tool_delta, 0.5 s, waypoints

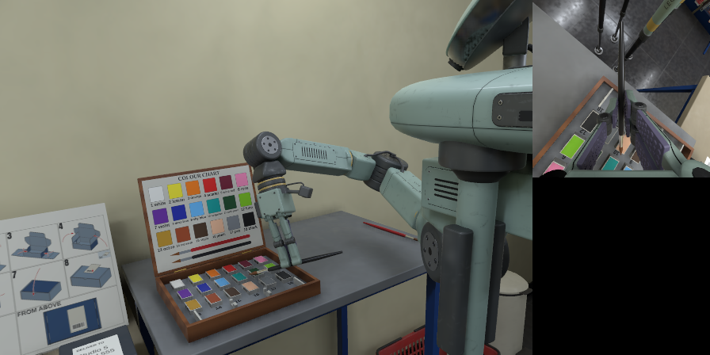R 35 331 746, 21 91 -36, -37 -26 -89, 9. Base. Camera 422, -1 20 98, 100 6 0

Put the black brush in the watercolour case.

R458552501490506433497
